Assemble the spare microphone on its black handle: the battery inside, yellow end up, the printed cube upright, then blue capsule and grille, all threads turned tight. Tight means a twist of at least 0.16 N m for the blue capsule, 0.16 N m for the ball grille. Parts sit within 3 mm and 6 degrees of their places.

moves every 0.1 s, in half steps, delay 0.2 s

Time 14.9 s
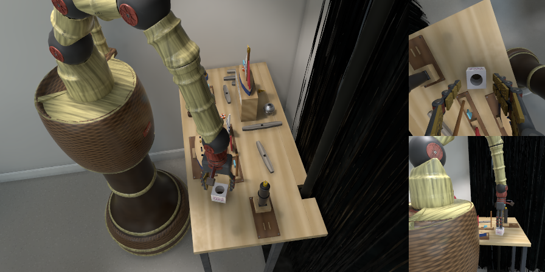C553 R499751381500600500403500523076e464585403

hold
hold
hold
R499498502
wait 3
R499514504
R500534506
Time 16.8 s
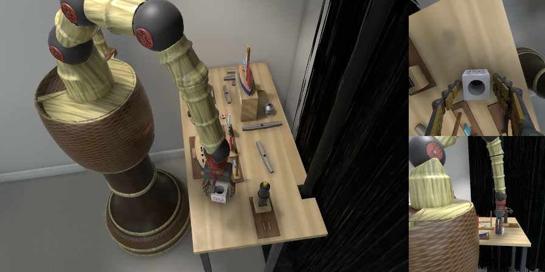C553 R499766383500600500403500523076e469597400

R497498501500500500460
R497496501500500500460
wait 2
R499498502500500500460
R499498502500500500460
R498498499500500500460
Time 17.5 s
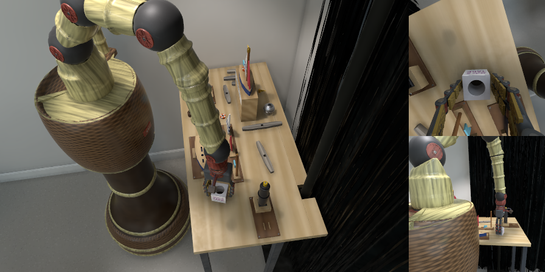C553 R499766383500600500403500523061e469598400

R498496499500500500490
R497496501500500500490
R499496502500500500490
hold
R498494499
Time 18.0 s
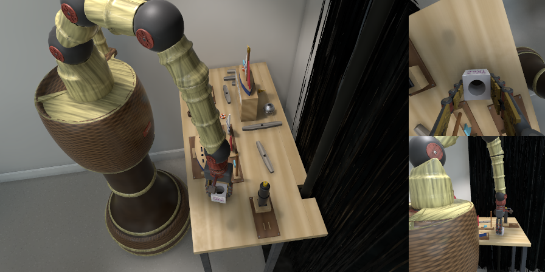C553 R499766383500600500403500523055e469598400

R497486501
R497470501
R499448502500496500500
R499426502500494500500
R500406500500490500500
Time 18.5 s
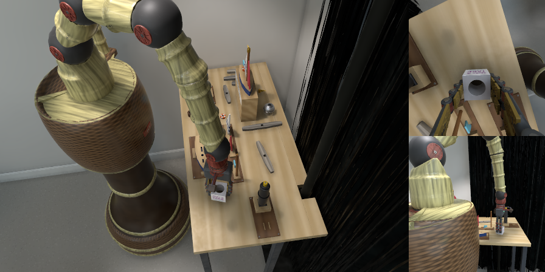C553 R499761383500600500402500522055e468593401

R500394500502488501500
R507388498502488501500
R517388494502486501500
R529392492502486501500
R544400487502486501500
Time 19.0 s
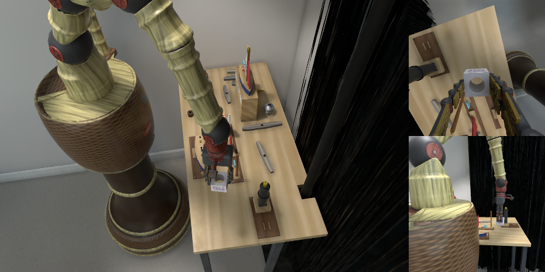C553 R500735382501600500401501512055e458573407

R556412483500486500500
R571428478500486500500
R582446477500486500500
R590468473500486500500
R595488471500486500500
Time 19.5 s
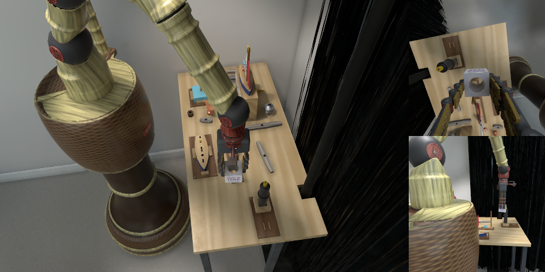C553 R516715378500600500400500500054e456566411

R590506473501488498500
R573520479499490497500
R548528487499492497500
R526530493
R510526497
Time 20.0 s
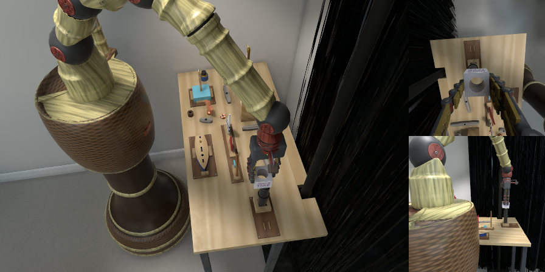C553 R536718371499600500401499490054e467578407

R500520500
R498508499
hold
hold
R496500500498500499500
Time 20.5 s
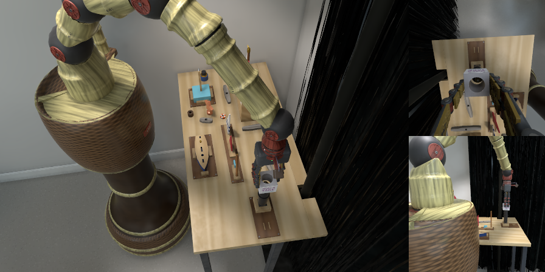C553 R538722371500600500401500490054e469581406

R496500500494500500500
R493500502494500500500
R493500502493500502500
R495502502496500500500
R495506502
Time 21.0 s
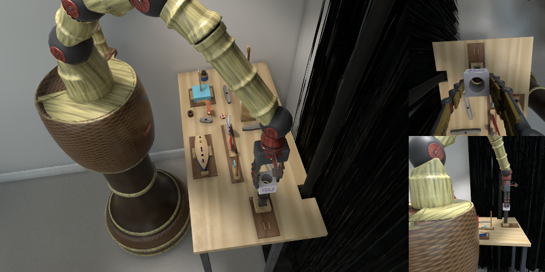C553 R538722371500600496401500489054e469580408

R495516502
R496528500
R496548500
R495570502
R492584503
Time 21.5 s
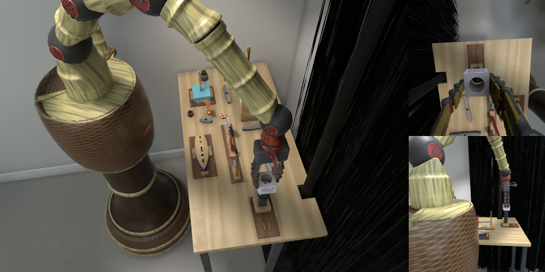C553 R538722371500600494401499489055e470581408

R490586503
R491574501
R493534497
hold
R490516503
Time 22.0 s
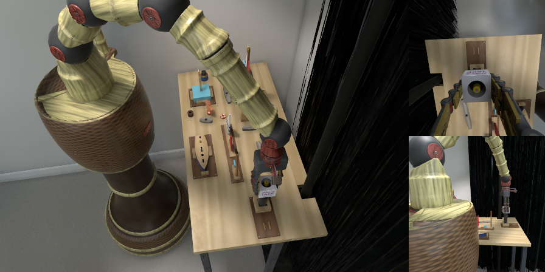C553 R538734371500600496401500489055e474589406

hold
hold
R498492499
hold
hold
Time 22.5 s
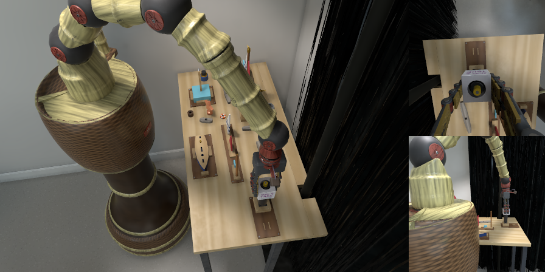C553 R538737371500600495401500489055e474590406

R495494502
R496494500
R496494500
hold
hold
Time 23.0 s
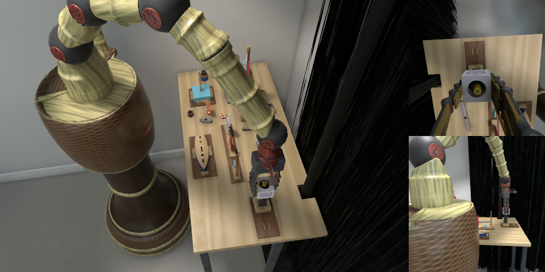C553 R537737371500600495401500489055e473589406

R497496501
R500500500
R502506501
R502514501
R499518502
R497516501
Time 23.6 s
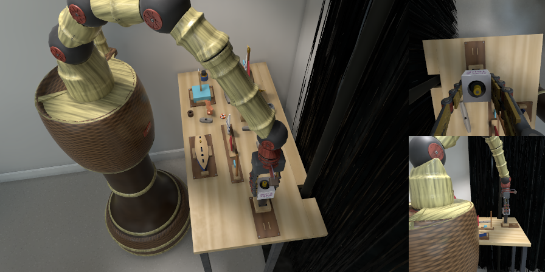C553 R537738371500600495401500489055e474591406

R497510501
R498504499
hold
R496500500
hold
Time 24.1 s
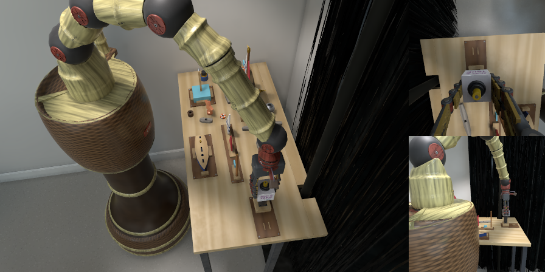C553 R537741371501600495401500489055e475593405

hold
R497500501499500502510
R497500501499500502509
hold
hold
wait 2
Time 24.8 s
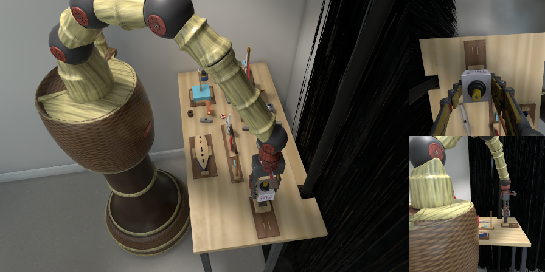C553 R537742371500600495401499490064e475593405

hold
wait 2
R498498499
R500500500
R500500500
hold
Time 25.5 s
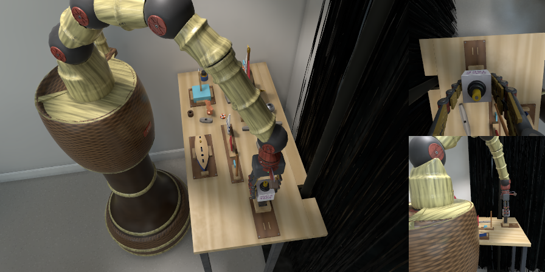C553 R537742371500600495401499489064e475593405

hold
R500484500
R499468502503500499500
R499442502504500500500
R497420501506500500500
R501396498506500500500
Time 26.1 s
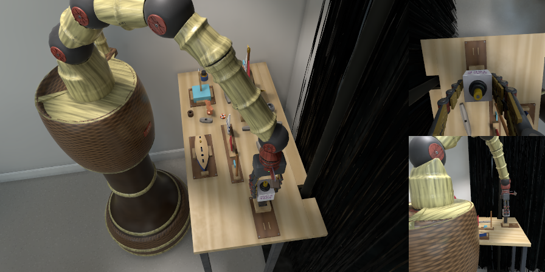C553 R538739371500600496401500490064e474590406

R497384501506500500500
R498378506
R501378513
R502382527502500501500
R506388539
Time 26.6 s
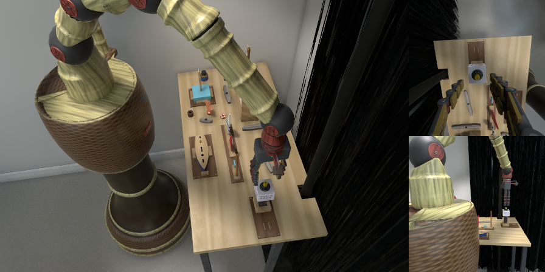C553 R538712371501600499401500490064e465573410

R507394552
R507404565
R508420578
R510440590
R514464602
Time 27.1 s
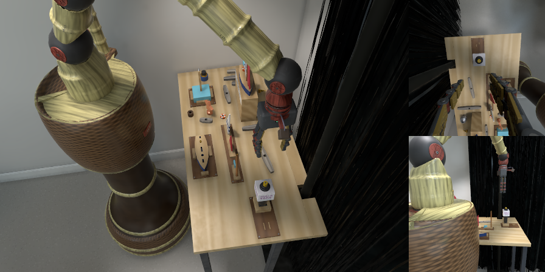C553 R539686384501600500401501490064e457559420

R514480611
R514492617
R513494619
R511494618
R512494617
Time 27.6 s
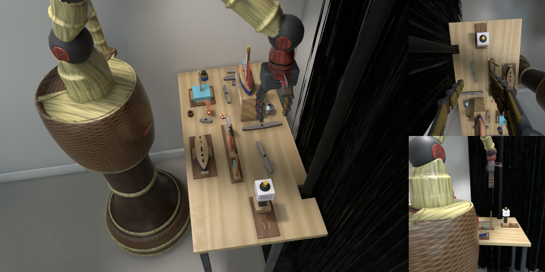C553 R543680408500600500401500490064e456556431

R512496617
R512498617
R512496617
R512496617
R514496617
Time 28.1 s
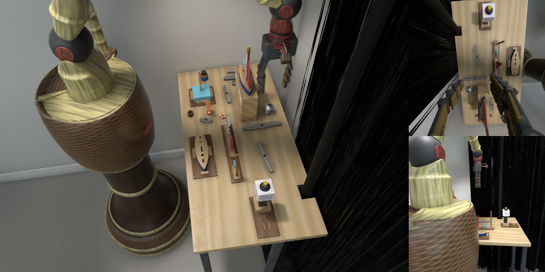C553 R548680441500600500401500490064e458555447

R515498615
R513498615
R512500617500498500500
R512498617
R513500615
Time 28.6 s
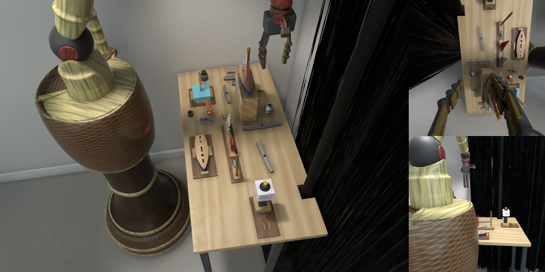C553 R552680471500600500401500490064e461559460

R511498603
R509496587
R504496562
R501496537
R498496516
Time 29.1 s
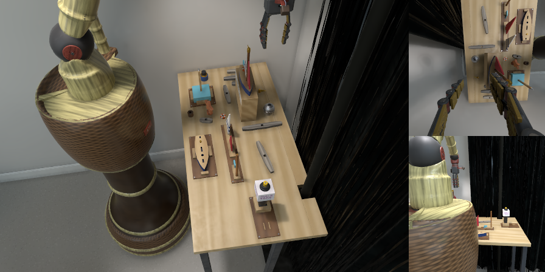C553 R556680498500600499401500489064e465564472

hold
hold
hold
hold
hold
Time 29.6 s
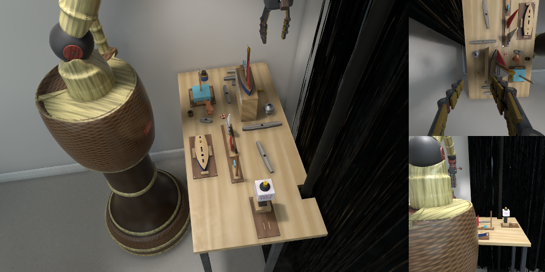C553 R556680501500600500401500489064e465564473

R497496497
hold
hold
R497496497
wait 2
R492496510
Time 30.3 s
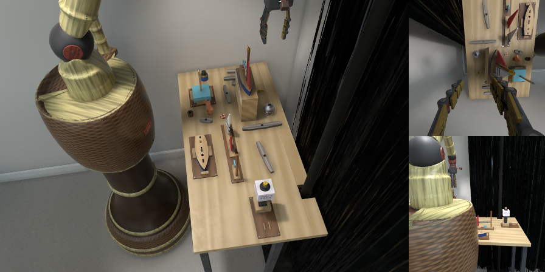C553 R556680501500600500401500489064e465564472

R485498522500498500500
R474498544500494500500
R463500561500492500500
R450502579500490500500
R437510583500490500500
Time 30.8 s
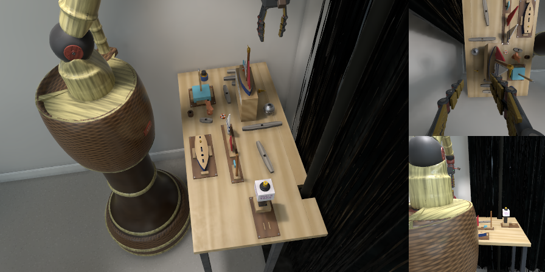C553 R553681509500600500401500486064e463564476

R426518578502490501500
R419526569502490501500
R412530560502490501500
R408538554500490500500
R408542548500490500500
